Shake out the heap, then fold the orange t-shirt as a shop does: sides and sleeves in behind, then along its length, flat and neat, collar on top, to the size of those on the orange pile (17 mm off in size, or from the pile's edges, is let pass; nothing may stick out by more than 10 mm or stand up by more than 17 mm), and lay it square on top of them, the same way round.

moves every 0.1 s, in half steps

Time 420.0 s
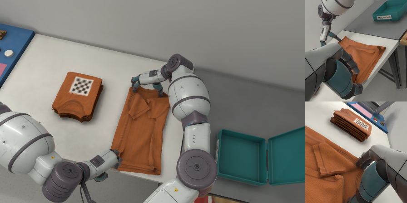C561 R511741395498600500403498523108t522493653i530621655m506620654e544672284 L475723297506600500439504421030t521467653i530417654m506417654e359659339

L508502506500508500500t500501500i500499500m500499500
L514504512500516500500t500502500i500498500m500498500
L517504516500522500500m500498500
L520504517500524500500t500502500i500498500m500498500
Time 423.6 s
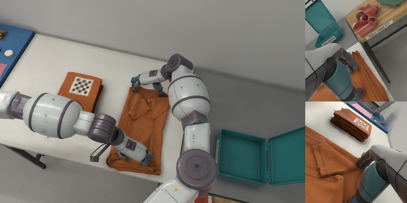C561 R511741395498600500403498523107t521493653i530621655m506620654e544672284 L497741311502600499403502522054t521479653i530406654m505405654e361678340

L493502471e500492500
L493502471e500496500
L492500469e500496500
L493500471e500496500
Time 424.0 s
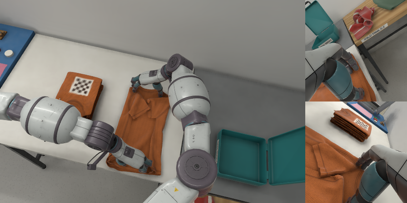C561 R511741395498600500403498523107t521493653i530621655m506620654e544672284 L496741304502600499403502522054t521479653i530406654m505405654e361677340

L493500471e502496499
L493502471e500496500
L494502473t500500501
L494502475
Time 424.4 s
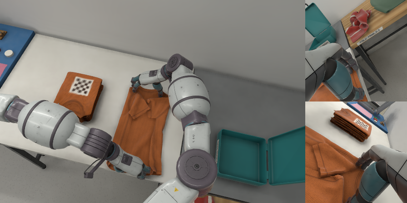C561 R511741395498600500403498523107t521493653i530621655m506620654e544672284 L494741298502600500403502522054t521479653i530406654m505405654e361676340

L495500478
L497500482
L497496484
L496492487
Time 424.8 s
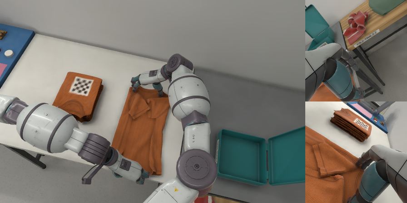C561 R511741395498600500403498523107t521493653i530621655m506620654e544672284 L493741293502600499403502522054t521479654i530406654m505405654e361676340

L496486487
L498482488
L500478492
L499476496e497480499
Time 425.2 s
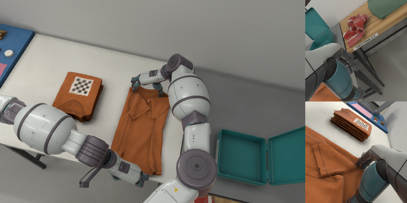C561 R511741395498600500403498523107t521493653i530621655m506620654e544672284 L492737291502600500403502522054t521479654i530406654m505405654e361673340

L497472503e496476499
L497468509t500499499m500501500
L495464518
L494456527t500499500i500501500
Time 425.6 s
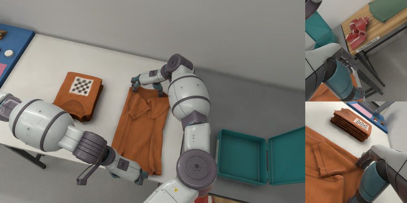C561 R511741395498600500403498523107t521493653i530621655m506620654e544672284 L492729292502600500403502522053t521478653i530406654m505406654e360669340

L493456531t500497500i500502500
L493460531t500499500i500501500m500501500e483478499
L496466526t500498500i500501500
L496474520t500501500
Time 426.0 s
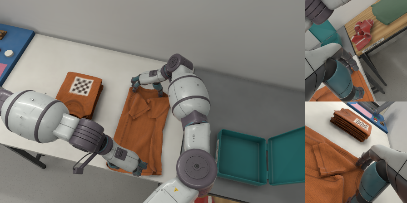C561 R511740395498600500403498523107t521493653i530621655m506620654e544671284 L490721298502600499403502522050t521477653i530407654m505406654e356665340

L497486511
Lt500501500
hold
hold
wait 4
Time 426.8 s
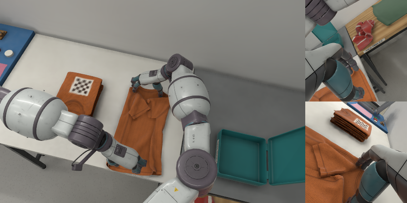C561 R511741395498600500403498523107t521493653i530621655m506620654e544671284 L490719300502600499403502522050t521477653i530407654m505407654e355664340

R502498499 L505502503
R502488499 L508502504i500499500
R502480499m500501500 L510502505t500499500i500500501m500501500
R501472497t500502500 L511500503i500501500
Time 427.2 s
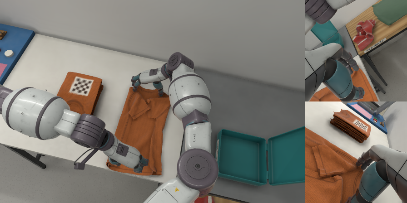C561 R511738395498600500403498523107t521494653i530621655m506620654e544670283 L491719301502600499403502522050t521477653i530407655m505407654e356664340

R501468496 L511500503t500497500i500502500
R501466496t500502500m500499500 L514502504t500499500m500501500
R501470497t500502500i500501499 L514502506499500498500t500498500i500502500
R501474497499498498500t500506501i500498500m500498500 L516502505t500499500i500501500
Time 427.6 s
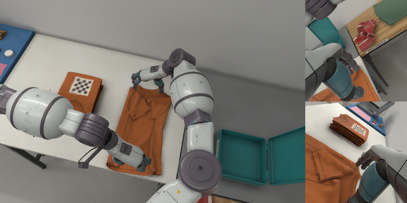C561 R512731394498600500403498523104t521496653i530621655m506620654e545667282 L494719301502600499403502522047t521476653i530409655m506408654e359665340

R503478495t500502500i500500499 L516502505
R506478492500500500500t500503500i500497500m500496500 L516502505m500501500
R512480486t500503500i500496500m500495500 L516502505e512494498
R515480481t500505500i500494500m500495500 L518502505i500501500m500501500
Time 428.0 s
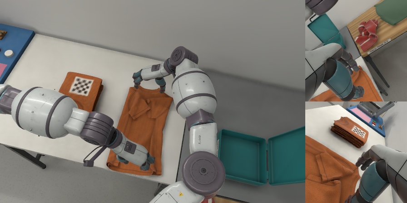C561 R513726392499600500403499523095t522501653i530617655m506615654e546664280 L498719303502600499403503522045t521475653i530409655m506409654e362666340

R518480478t500505500i500495500m500495500 L518502505t500497500i500502500
R519482475t500504500i500494500m499495500 L518504505t500499500i500501500m500501500
R521482473499500498500t500504500i500495500m499495500 L516502505t500498500i500501500
R525482471t500506500i500494500m500494500 L516502505t499500500m500501500
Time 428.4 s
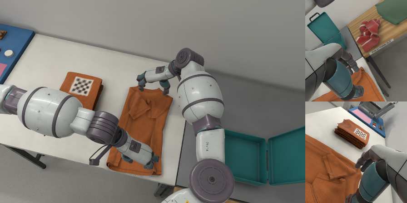C561 R518722386499600500403499523083t522506653i530610655m505609654e551662274 L502720304502600499403503522043t522473653i530411654m506410654e365666339

R525482471t500508500i500492500m500495500 L516502505t499500500
R525484471t500505500m500494500 L514502506t500499500m500501500
R525486471t500506500i500493500m500493500 L514500506
R523488472i500494500 L514500504501500497500m500501500
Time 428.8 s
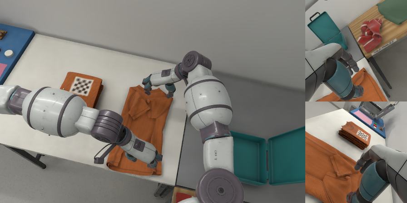C561 R523719381500600501403500523070t522513653i530602655m506603654e555661268 L505720305502600499403503522041t521473653i530411654m506411654e368667339

R521488474t500507500i500495500m500495500 L511502503
R518488478t500509500i500495500m500495500 L509502503
R516490483t500509500i500495500m500495500 L509502503
R512492486t500503500i500495500m500495500 L508502504
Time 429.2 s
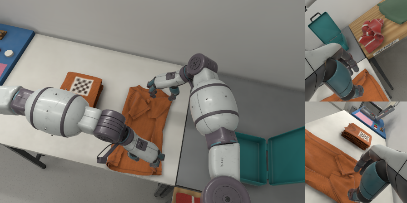C561 R527716376500600501403500523053t522522653i529596655m506596654e558660263 L507721306503600499403503523041t521472653i530411654m506411654e370668339

R506496492t500503500i500495500m500495500 L505502503
Ri500498500m500499500 L502500499
Rt500509498i500494499m500498499
R500500500499500498500t500501500i500499500m500499500
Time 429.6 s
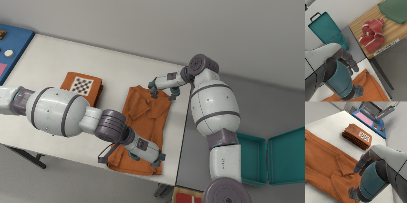C561 R528716375500600500403500523042t522528653i529589654m506592654e558660262 L508721306503600499403503523041t521472653i530411654m506411654e371668339

Rt500503500i500497500m500498500
R500500500t500496501i500502501
hold
R499504503500508500500 L502502499i500501500
R497506505501514502500t500499500i501500500 L504502499
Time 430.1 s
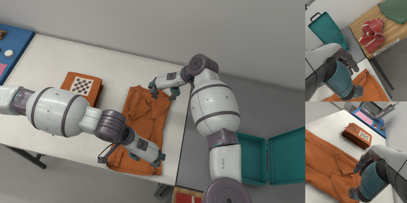C561 R527716375500600500403500525045t522525653i529591655m506591654e558660262 L508721306504600499403504523041t521472653i530411654m506411654e371668339

R499506504501520502500i500499500 L505504496
R499506504503524501500t500501500m500499501 L507504496m500501500
R499506504503526501500 L508504498
R498506507503528501500i500499500m500499500 L508504498
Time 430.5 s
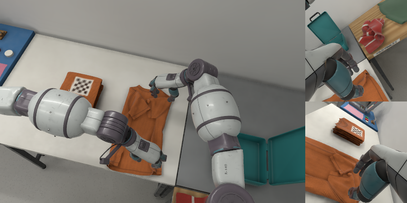C561 R527717376499600501409499541044t522526653i529590655m506590655e560660258 L509722305503600499403503523040t521472653i530412654m506412654e372668338

R496508508503530501500t500501500e513504475 L509504495
R496510508503532501500t500501500m500499500e516506476 L509504495e514496498
R496510508503534501500m500499500 L511504495501500502500t500496500i500502500m500501500e514496498
R498510507503534501500t500501500i500499500 L511504495t500499500i500501500e510494497
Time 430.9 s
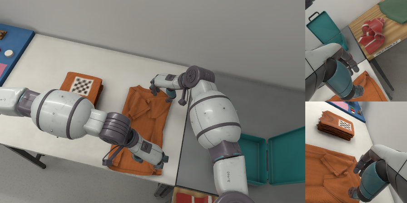C561 R526720378499600502421498562042t522527653i530589655m506589655e563660253 L511723304503600499403503523039t521472653i530412654m506412654e375668338

R498508507503536501500 L509504495
R494508508504536501500t500502500i500498500m500499500 L510504497
R494514508503536501500t500503499i500497499 L509510495
R499512509502536499500t499501500i500499500m500498500 L509508495
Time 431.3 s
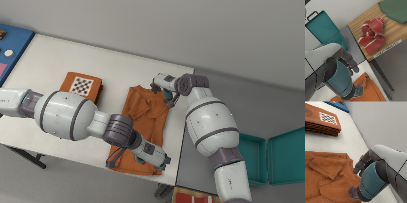C561 R525722380498600503441497581039t522528653i530587655m506588655e564658249 L513724303502600500403503522038t521471653i530413654m506413654e377668337

R499512509502536499500t499501500m500499500 L509506495
R496510508504534501500m500499500 L509506495m500499500
R494512506504532501500t500501500i500499500 L509508495t500499500m500500501
R495514506502532499500m500499500e499488496 L510508497
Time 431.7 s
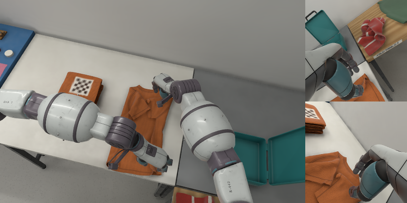C561 R525724382499600505464495593037t521529653i530587655m506587655e564654247 L515725302502600500403502523038t521471653i530413654m506413654e379669337

R498512507502530499500 L508508498m500501500
R498514507502528499500 L506508498
R498512507502524499500 L506508498
R497514505502520499500t500501500i500499500m500499500 L503508497
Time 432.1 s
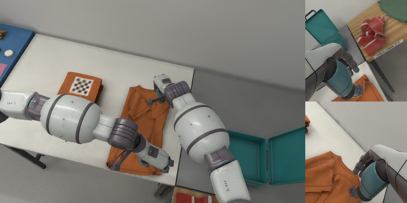C561 R524727383500600506485494599036t521530653i530586655m506586654e563651247 L517727302502600500403503523037t521470653i530413654m506414654e381670337

R497514503501518502500 L501508497i500501500
R497514503500514500500 L502510499
R499514503502510499500 L502512499
R501516502502506499500 L500516500
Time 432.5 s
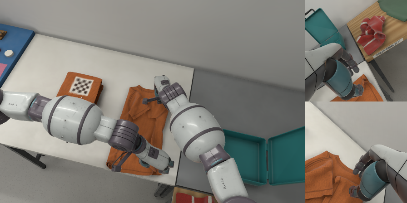C561 R524730384500600506495494600035t521530653i530585655m506585654e563650249 L517729301503600500403503523036t521471653i530414654m506414654e381672336

R502518499 L500520500e500502500
R500520500 L500524500
R500522500 L500526500
R500524500 L500526500
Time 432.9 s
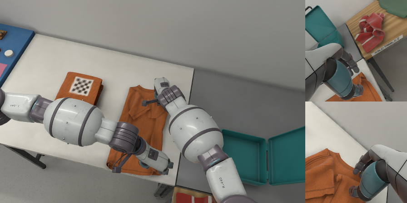C561 R524734384500600507497493600035t521530653i530585655m506585654e563651250 L517734301502600500403502523036t521471653i530414654m506414654e381673336

R500524500 L500524500e500524500
R500522500 L500522500e500532500
R500518500 L500518500e502536499
R500514500t500501500i500498500m500498500 L500514500t500498500i500501500m500502500e502532499
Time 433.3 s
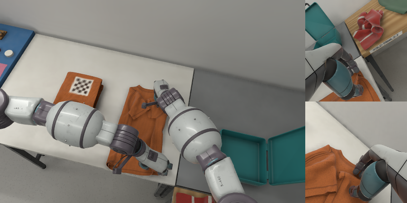C561 R524739384500600507496493600035t521530653i530585655m506585654e562653251 L517739301502600500403502523036t521471653i530414654m506414654e381680336

R501508497m500499500 Lm500501500e502518499
R500506494t501506499i500495499m500498499 Lt501493498i500504499m500502499
R500506494t500502500i500497500m500497500 Lt500498500i500502500m500502500
R501506496t500503500i500496500m500496500 Lt500497500i500504500m500504500
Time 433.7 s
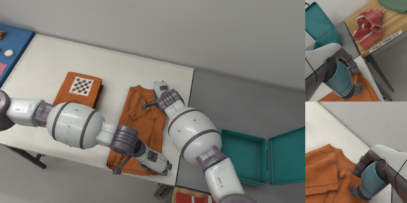C561 R524739383500600507497493600028t521534653i529581654m506583654e563653250 L517740301503600500403503523029t522466652i530417654m506416654e381682336

R501504496t500502501m500496501
R500504494t500502501i500496500m500495500 Lt500497500i500504500m500504500
R502506493t500503501i500496500m500496500 Lt500497500i500504500m500504500
R502506493t500504500i500495500m500495500 Lt499497500i500504500m500504500
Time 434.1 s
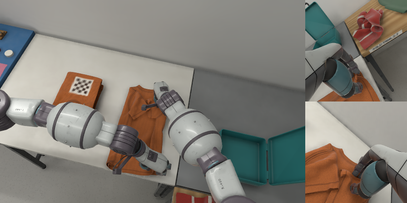C561 R524739382500600507497493600019t521538653i529577655m506577654e563653249 L517740301503600500403503523023t522464653i530421654m506421654e381682337

R500506494t500504500m500496500 Lt499497500i500504500m500505500
R501506496t501503499i500497499m500498499 Lt500497500i500504500m500505500
R501504496t502513496i500491497m500496498 Lt500497500i500504500m500505500
R501504496t503521493i500485495m500493497 Lt500497500i500504500m500505500
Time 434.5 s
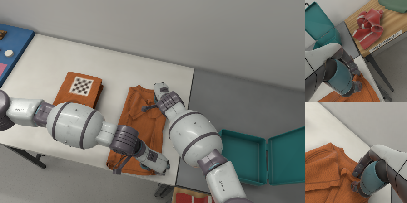C561 R524740381500600507497493600007t522545652i529571654m506573654e564653248 L517740301503600500403503523014t521460653i530426654m506427654e381682336

R500502494t503521492i500486495m500493497 Lt500497500i500504500m500505500
R500500494 Lt500496500i500504500m500505500
Rt502517494i499487495m500497499 Lt500496500i500505500m500505500
Lt500496500i500505500m500505500
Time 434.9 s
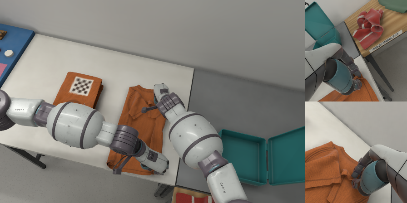C561 R524740380500600507497493600000t522550650i530569653m506568651e564654247 L517740301503600500403503523006t522457653i530430655m506432654e381682336

Rm500497499 Lt500496500i500505500m500505500
Rt502517493i500485495m500496499 Lt500496500i500505500m500505500
Lt500496500i500506499m500504500
Rt502518493 Lt500494500
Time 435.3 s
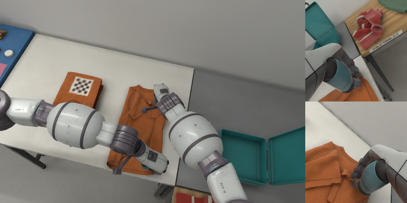C561 R524740380500600507497493600000t522551651i529569654m506567652e564654247 L517740301503600500403503523000t522454654i530434655m506438655e381682336

Ri499485494m501496499 Lt500497499i500504499
Ri499484494 Lt501486496i499510497m500505498
Rt503519493 Lt502476491i499517493m501508495
R500496500499500504500m500495498 L498496501t503470488i499521491m501509494
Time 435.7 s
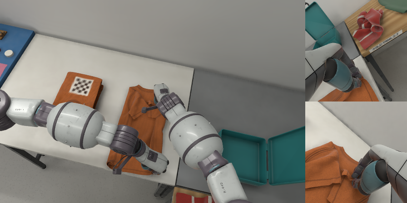C561 R524740380500600507497493600000t521550651i529569654m506566653e564654247 L517740301503600500403503523000t521454654i530436655m505439655e381682336

R500490500498500507500t503520492 L496492499m501509495
R500486500499498509500i500483493 L494488500
R498484501500496513500 L492484500
R499484503500498515500 L492482502m502508496
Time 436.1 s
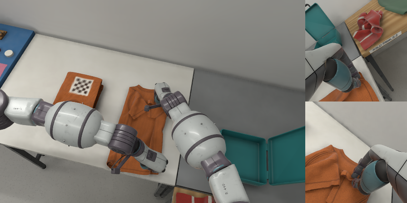C561 R524737380494600506496494600000t522551651i529569654m506566653e565654246 L516738301503600500403503523000t519453654i525436655m505440654e380681337

R499482503500498513500 L494484500
R499482503500498513500 L492486500499500503500
R498484501499498511500 L492488500
R500492500500498506500 L496492501i503520492
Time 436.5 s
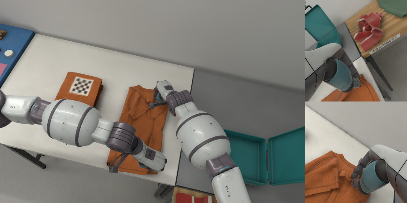C561 R523734380484599506495493600000t522551651i530568654m506566653e565655244 L514734302502600499403502523000t520454654i525436655m506439655e379679337

hold
hold
Lt502472489i493516493
hold
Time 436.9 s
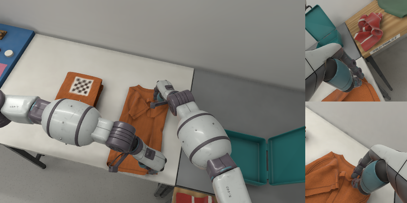C561 R523733380483598506494493600000t522551651i530568654m506566653e566656244 L514734302502600499403502523000t522452654i535439655m506440654e379679337

hold
Li501520491
R499498498 Li503520492
hold
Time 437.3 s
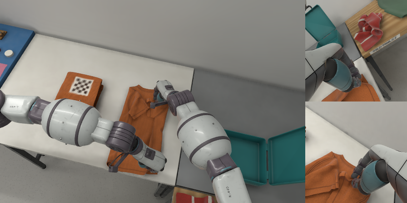C561 R523733380483598506494493600000t522551651i530568654m506566653e566655244 L514734302502600499403502523000t520452654i529437655m506439655e379679337

hold
hold
hold
R501494502500500506500 L496496501
R503488501499500511500 L494492500
